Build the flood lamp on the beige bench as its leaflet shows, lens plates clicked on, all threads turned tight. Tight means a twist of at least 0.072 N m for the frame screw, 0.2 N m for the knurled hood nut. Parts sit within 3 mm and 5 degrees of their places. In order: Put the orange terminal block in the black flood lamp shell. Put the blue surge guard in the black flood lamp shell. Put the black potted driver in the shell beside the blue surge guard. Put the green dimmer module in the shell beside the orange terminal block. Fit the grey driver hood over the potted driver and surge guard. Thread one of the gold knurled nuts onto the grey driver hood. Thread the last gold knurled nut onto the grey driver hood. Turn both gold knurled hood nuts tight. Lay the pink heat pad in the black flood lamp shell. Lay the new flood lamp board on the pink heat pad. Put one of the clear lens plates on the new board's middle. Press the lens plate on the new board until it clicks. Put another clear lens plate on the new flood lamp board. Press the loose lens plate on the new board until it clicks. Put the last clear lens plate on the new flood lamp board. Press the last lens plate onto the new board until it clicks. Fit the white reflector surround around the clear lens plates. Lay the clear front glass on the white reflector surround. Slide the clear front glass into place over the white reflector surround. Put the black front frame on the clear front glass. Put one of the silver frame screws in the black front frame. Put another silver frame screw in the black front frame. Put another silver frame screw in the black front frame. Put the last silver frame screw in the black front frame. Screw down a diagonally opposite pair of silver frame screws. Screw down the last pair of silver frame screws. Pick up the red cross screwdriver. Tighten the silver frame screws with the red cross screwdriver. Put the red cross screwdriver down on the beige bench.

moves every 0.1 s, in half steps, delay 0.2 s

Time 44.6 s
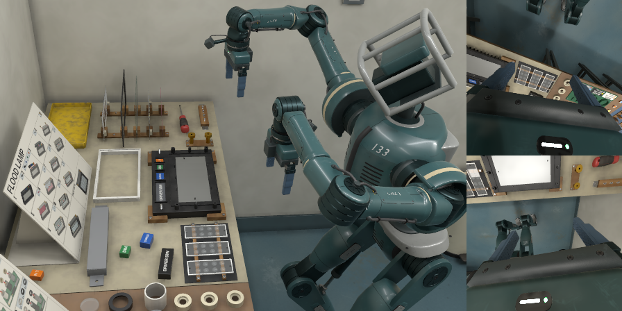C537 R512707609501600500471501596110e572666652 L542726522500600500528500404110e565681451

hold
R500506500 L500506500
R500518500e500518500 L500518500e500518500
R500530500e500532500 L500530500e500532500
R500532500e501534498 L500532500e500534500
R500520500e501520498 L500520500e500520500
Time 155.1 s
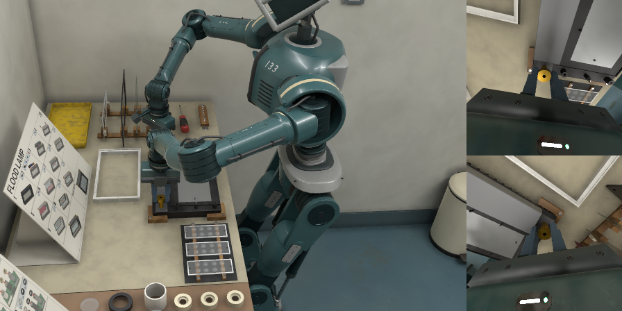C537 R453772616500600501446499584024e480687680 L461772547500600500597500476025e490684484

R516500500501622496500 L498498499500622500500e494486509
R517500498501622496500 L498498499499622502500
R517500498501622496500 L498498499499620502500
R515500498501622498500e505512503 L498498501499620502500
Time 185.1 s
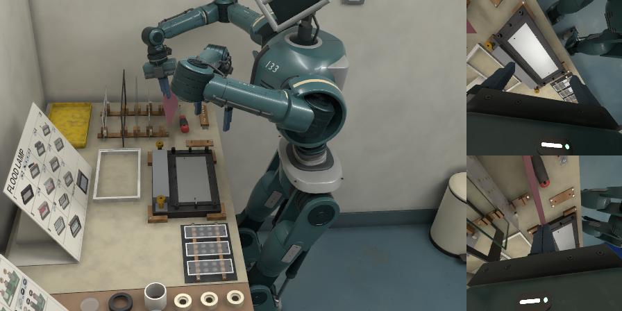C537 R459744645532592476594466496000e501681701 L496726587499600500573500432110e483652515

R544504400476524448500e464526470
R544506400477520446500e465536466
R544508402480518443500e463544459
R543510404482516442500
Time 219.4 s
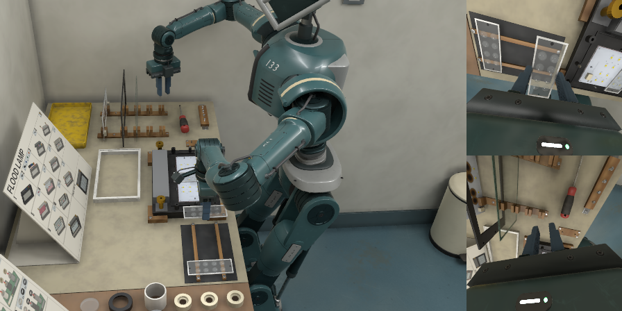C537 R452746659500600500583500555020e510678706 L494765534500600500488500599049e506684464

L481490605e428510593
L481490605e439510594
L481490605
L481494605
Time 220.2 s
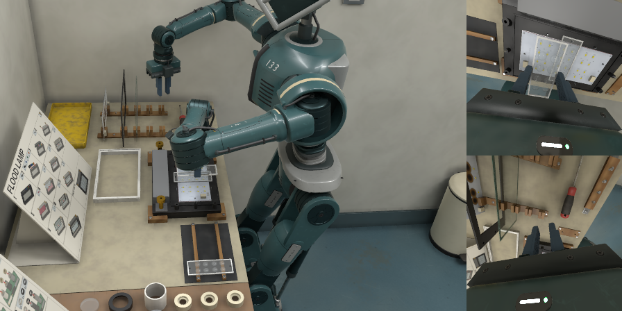C537 R452746659500600501583500555020e510678706 L486763578500600499488501599049e483690505

L482530594
L483536580
L489540549
L495538519
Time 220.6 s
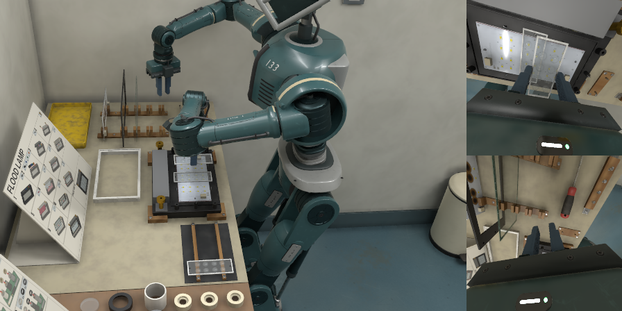C537 R452746659500600500583500555020e510678706 L482770599500600500488500599049e482696524

L498526501
hold
hold
hold
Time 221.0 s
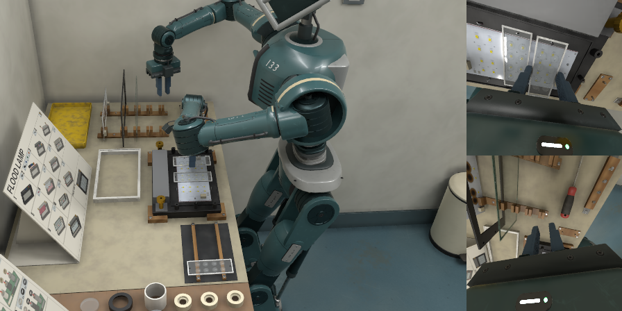C537 R452746659500600500583500555020e510678706 L481774600499600500488500599049e483699527

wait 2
L500506500501502498500
L500512500
L502514499499502498500
L502512499
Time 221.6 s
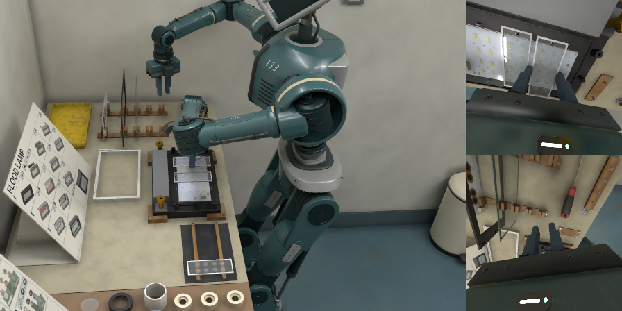C537 R452746659500600500583500555020e510678706 L481775600500600500489500599049e483699527

L500510500
L500510500
L500506500
hold
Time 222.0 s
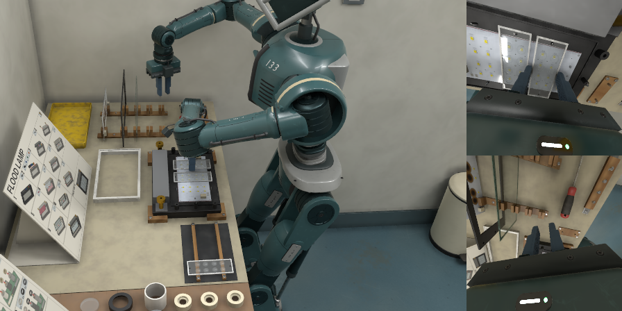C537 R452746659500600500583500555020e510678706 L482777600501600500489500599049e484701528

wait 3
L500502500500500500510
L500502500500500500506
L500500500
hold
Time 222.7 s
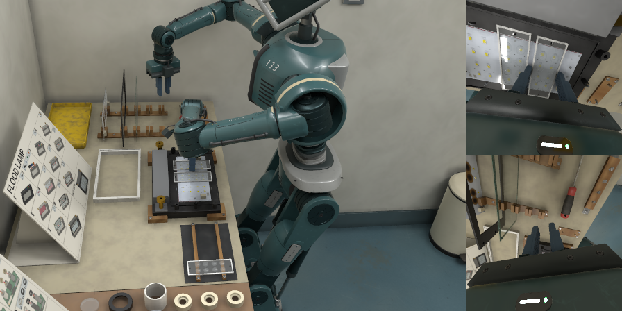C537 R452746659500600500583500555020e510678706 L482778600501600500489500599057e484701528

L500496500
L502492501502500501500
L502490501
L500492500
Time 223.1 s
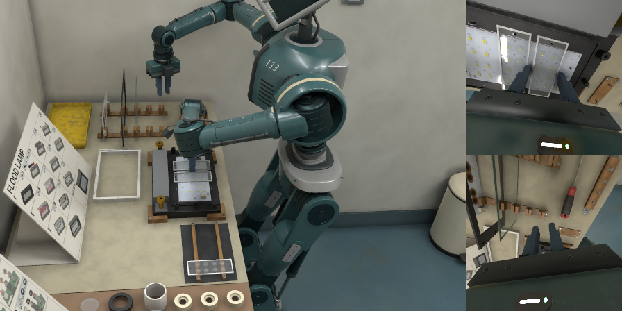C537 R452746659500600500583500555020e510678706 L482777600501600500489500599055e484701527

L500494500
hold
hold
L500500500500498500485
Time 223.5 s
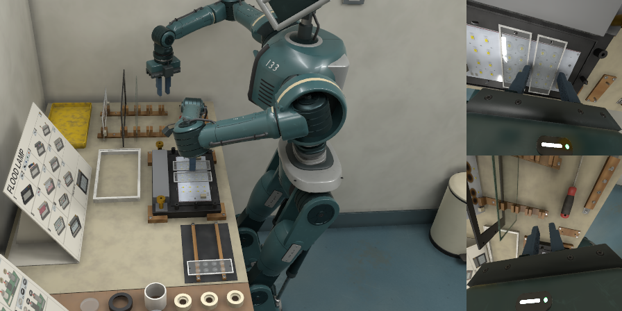C537 R452746659500600500583500555020e510678706 L482776600501600501489499599055e484700527

hold
hold
hold
L500502500
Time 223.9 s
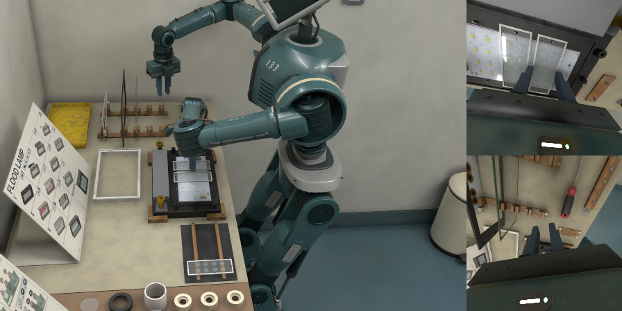C537 R452746659500600500583500555020e510678706 L482776600501600501488499599040e484700527

L500504500
L500506500
L500508500
L500510500
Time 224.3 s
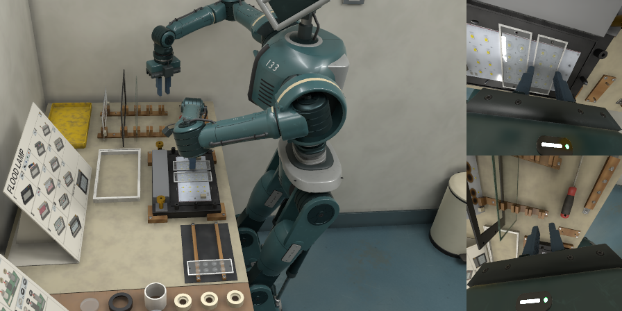C537 R452746659500600500583500555020e510678706 L482777600501600501488499599040e484700527

L500512500
L500512500
L500516500
L500520500
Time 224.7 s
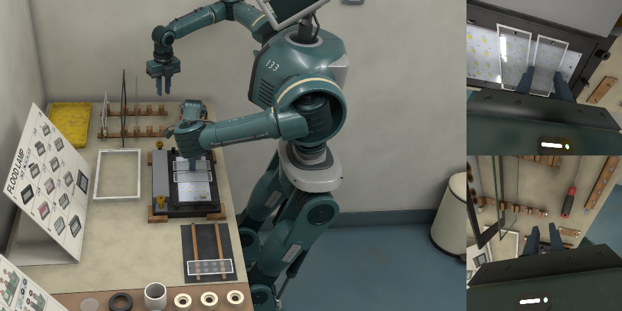C537 R452746659500600500583500555020e510678706 L482778600501600501488499599040e484701527

hold
hold
L500500500
L501480496500500500519
L503452480e488466476
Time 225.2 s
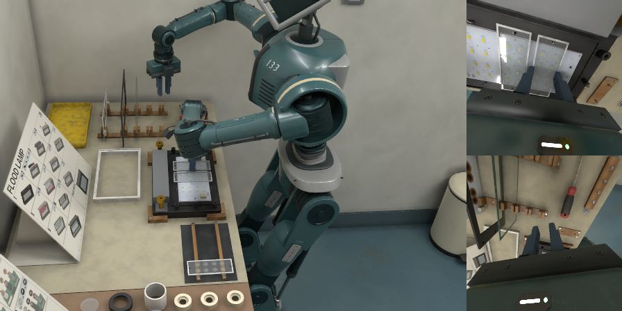C537 R452746659500600500583500555020e510678706 L482778600500600501488500599040e484701527

L506436460
L512448431
L515468409
L518480397
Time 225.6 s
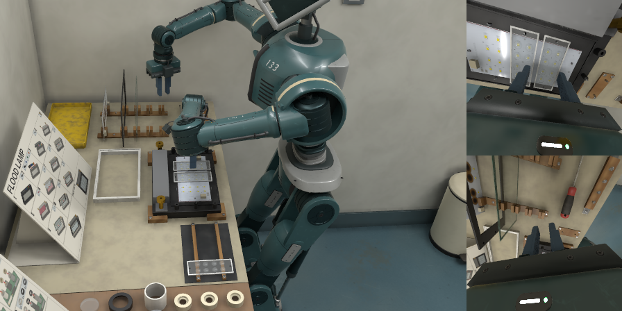C537 R452746659500600500583500555020e510678706 L483769594500600501488499599059e482694518

L519486393
L519494393
L519498393
L517502393e540478401
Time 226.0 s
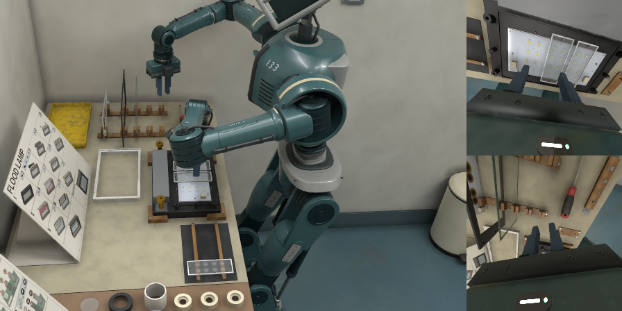C537 R452746659500600500583500555020e510678706 L487765573500600501488499599059e485690497

L517506393
L519508395498500499500
L519508395
L519510395
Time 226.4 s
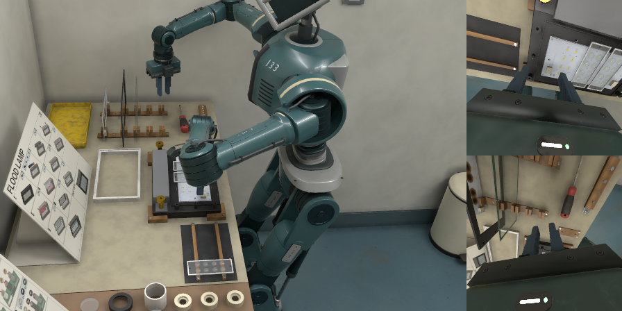C537 R452746659500600500583500555020e510679706 L491765548500600501488499599059e496687476

L519512393e583482420
L519516395e587480426
L518520397e591482435
L518524397e592488447
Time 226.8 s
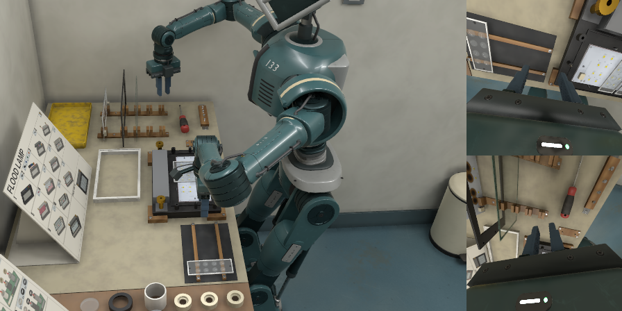C537 R452746659500600500583500555020e510679706 L494767529500600500488500599059e513683459

L518528399
L517530403
L515528409
L512522429
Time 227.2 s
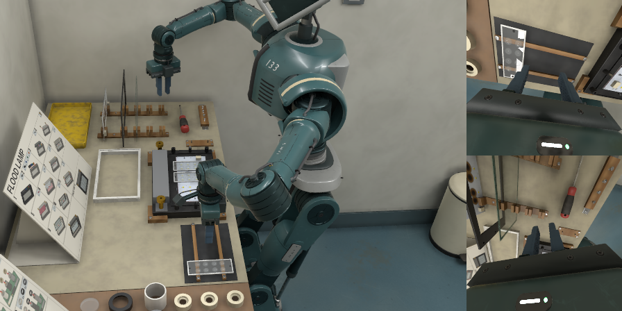C537 R452746659500600500583500555020e510678706 L498773508500600500488500599059e532681449

L508514453
L504506476
L501502490
hold
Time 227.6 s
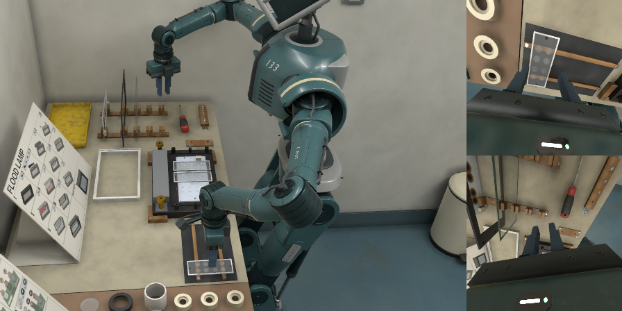C537 R452746659500600500583500555020e510678706 L501777495500600500488500599059e542680447

hold
hold
L498516499
L497532497499498502500
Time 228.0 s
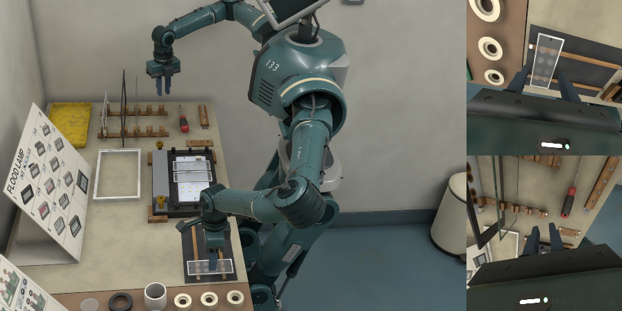C537 R452746659500600500583500555020e510678706 L500777494500600500488500599059e542680447

L499538498
L498532499
L500520500
L500510500
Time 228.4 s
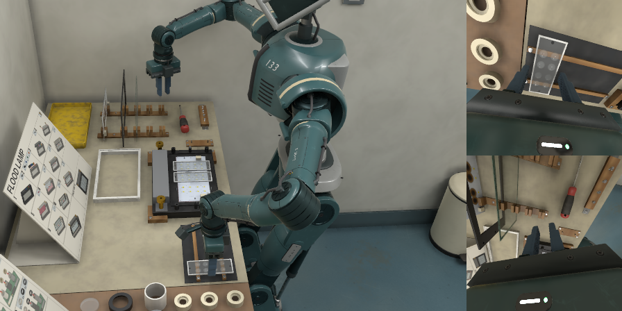C537 R452746659500600500583500555020e510678706 L500784494500600500487500599059e539683448

hold
hold
L500498500500500500478
hold
hold
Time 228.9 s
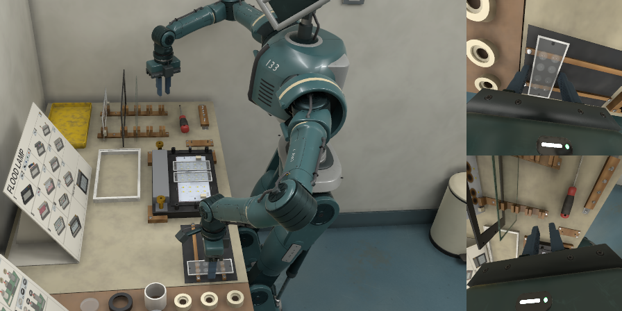C537 R452746659500600500583500555020e510678706 L500785494500600500487500599059e538683448

hold
hold
hold
R499504489500488500510 L499480502
R496506476500474500500 L498460508
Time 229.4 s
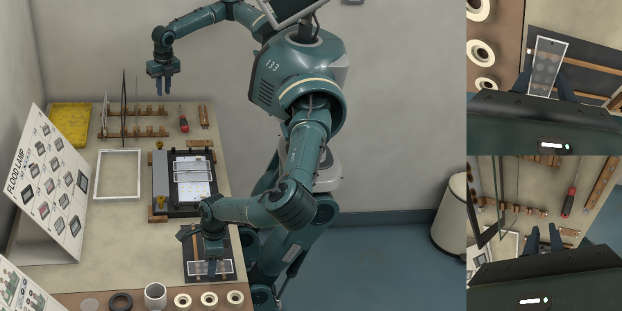C537 R452746659500600500583500555020e510678706 L500784494500600500487500599049e538683448

R492510461500458500500 L492448537
R489514448500444500500 L486450569
R486518434500428500500 L482456593
R484520426501416498500 L482462603
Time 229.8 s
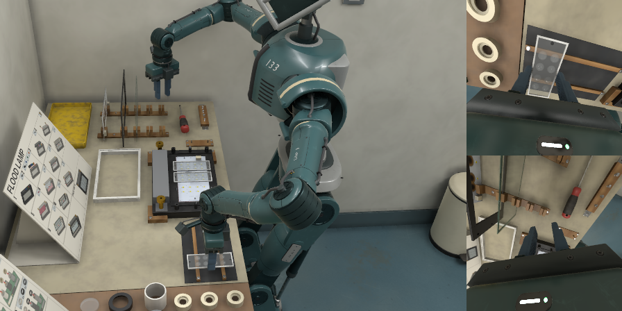C537 R451747654500600500569500572030e504680703 L499776499499600500487500599049e537682448

R483522421500412500500e441508458 L481464607
R484522419500412500500 L479466606
R485520422500414500500 L478470608e398508567
R487518429500422500500 L478478608e401510578
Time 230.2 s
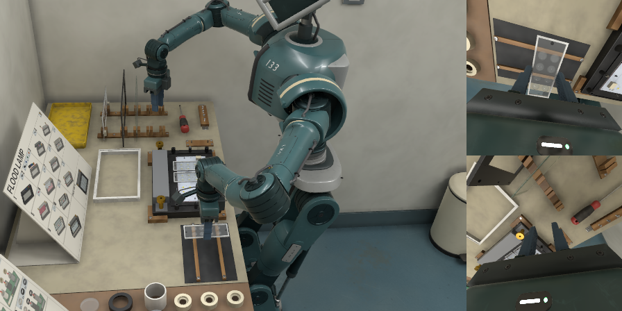C537 R448752638500600500517500599030e492682695 L495768520500600500487500599049e517685456

R490514444500436500500 L478482608e411512582
R491512454500448500500 L480486610e418518592
R492512459500454500500 L479486612e426514596
R491512456500452500500 L478488610500502500500e435512601
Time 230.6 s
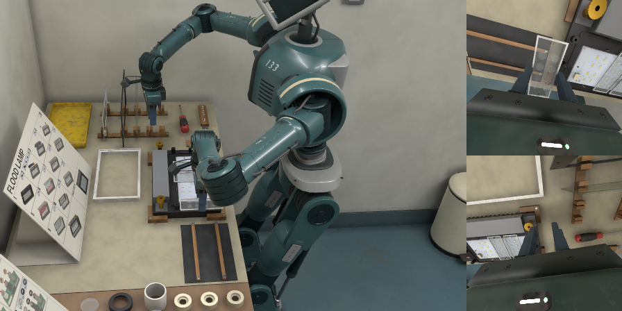C537 R446755625501600500465500594030e484684686 L491764543500600500487500599049e498687473

R489514448499442502500 L480496602e448512596
R487520437499430502500 L483508589
R487524431500424500500 L489532559
R486524432500426500500 L493550527
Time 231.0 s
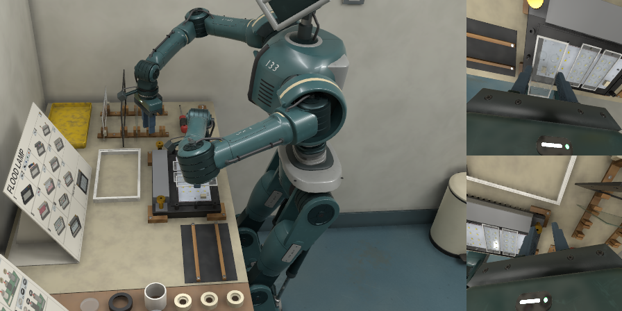C537 R443758613500600500427500569030e478686677 L486763567500600499488501599049e486690494

R490520444500438500500 L498556508
R491516454500450500500 L500546500
R492516459500454500500 L500528500
R493522457499452502500
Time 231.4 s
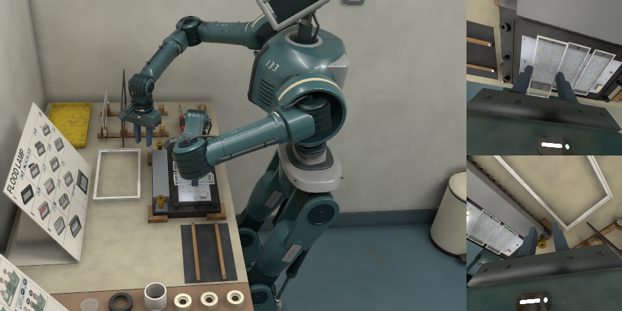C537 R441762602501600500406501533030e473689666 L485772571500600499488501599049e486696498

R491532454499450502500
R491542454500450500500e488518449 L501500498
R493544469500466500500e492514461
R497540487
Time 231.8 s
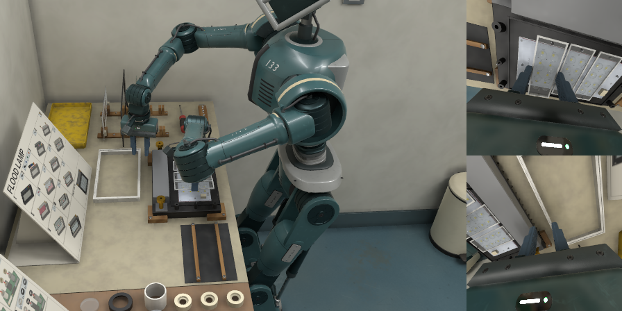C537 R440768592500600500400500498030e470692657 L485774571500600500488500599049e487697498

R500526500
hold
hold
hold
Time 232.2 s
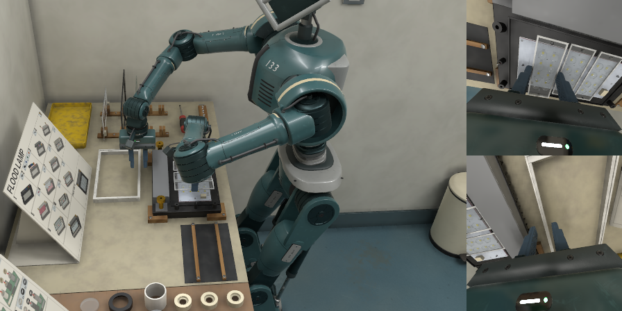C537 R439775590501600500401501488030e470694654 L485774570500600500488500599049e487697498

R500500500500498500500
hold
R500500500500500500500
hold
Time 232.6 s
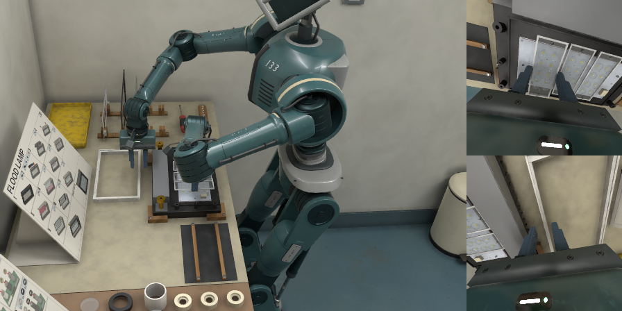C537 R439775590500600500401500487030e470694654 L485774570500600500488500599049e487697498

hold
L500504500
L501510502
L501512502
L500512500
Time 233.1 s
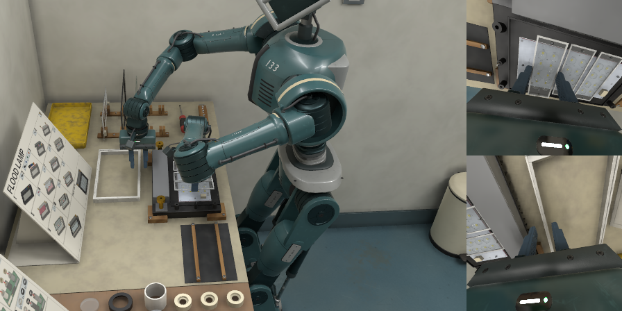C537 R439775590500600500401500488030e470694654 L485775571500600500488500599049e487698498

L500512500
L500510500
L500506500
hold
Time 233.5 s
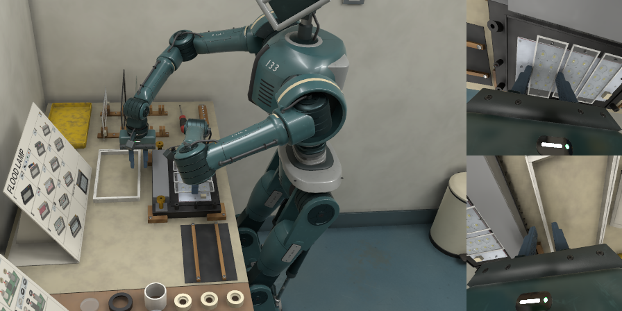C537 R439775590500600500401500488030e470694654 L485777571500600500488500599049e487699499

hold
hold
L500500500500500500510
L500500500500500500506
hold
